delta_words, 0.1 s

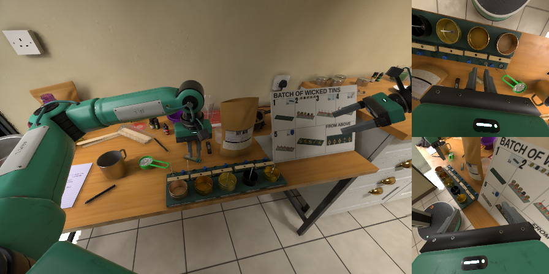R 448 284 443, -72 64 27, 35 0 94, 100. L -40 384 398, 0 100 -1, -98 0 -20, 16. Base. Head 18 38. Camera 517, 0 62 79, 100 0 0

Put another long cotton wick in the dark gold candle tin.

R left 1 L left 25 down 15 away 9 tipaway 0 B500500500 E499500
